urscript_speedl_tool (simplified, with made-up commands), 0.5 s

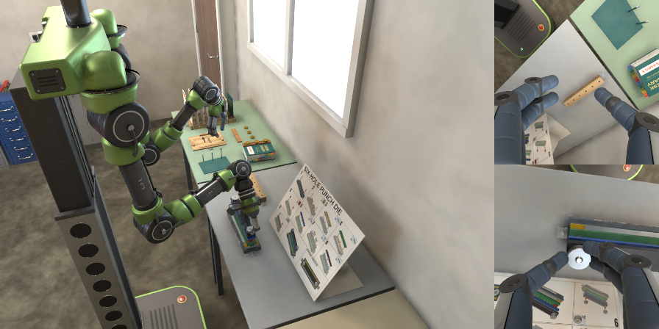R -15 1004 1017, -1 100 0, -50 0 86, 20, tips 0 -18 145, 12 16 146, -12 22 147. L -144 812 1421, -1 100 0, 46 0 89, 44, tips 0 31 145, 12 -30 147, -12 -30 146. Base. Camera 1935, -1 57 82, 100 2 0

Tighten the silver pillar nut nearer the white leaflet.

right: speedl(in_tool([0.029, -0.005, -0.067, 0.00, 0.00, 0.02]), a=5)
right: rq_move(138)
right: set_thumb([0.000, -0.045, 0.003])
right: set_index([0.000, 0.050, 0.002])
right: set_middle([0.000, 0.041, 0.001])
left: speedl(in_tool([0.000, 0.000, 0.000, 0.00, 0.00, 0.00]), a=5)
left: rq_move(167)
left: set_thumb([0.000, 0.000, 0.000])
left: set_index([0.000, 0.000, 0.000])
left: set_middle([0.000, 0.000, 0.000])
set_base([0.000, 0.000, 0.000])
